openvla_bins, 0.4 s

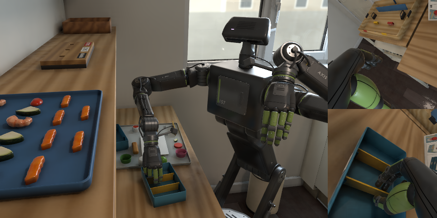R -29 286 1131, 1 92 39, 14 39 -91, 13, tips 15 33 124, 24 61 125, 6 61 125, -10 41 64, -21 39 57. L 297 61 780, 1 92 40, 42 -36 83, 96, tips 15 12 123, 21 -106 124, 4 -106 125, -13 -107 122, -28 -104 102. Base. Camera 740, 0 -92 -40

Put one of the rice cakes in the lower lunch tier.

128 119 124 128 128 128 35 128 128 128 128 128 128 128 128 128 128 127 129 128 128 128 128 128 128 128 128 128 255 128 128 128 128 128 128 128 128 128 128 128 128 128 128 128 128 128 128
